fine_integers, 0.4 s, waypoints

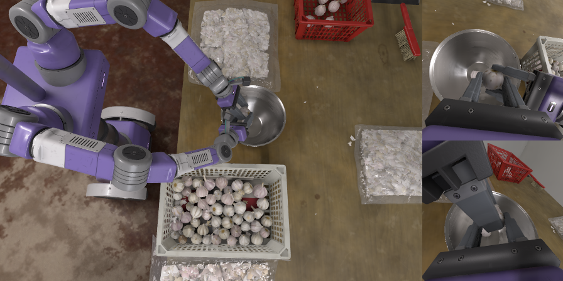R 664 21 162, 42 79 -44, 86 -19 48, 48. L 656 34 185, 58 -24 -78, -20 -97 15, 45. Camera 549 -370 1133, 0 28 -96, 100 5 1
66446,2114,16230,-16733,-18022,-14766,4847,65589,3377,18527,27730,-2142,9416,4460

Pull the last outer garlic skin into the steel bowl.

66421,2188,16244,-16720,-18021,-14763,4367,64774,3718,19541,27721,-2147,9419,4285
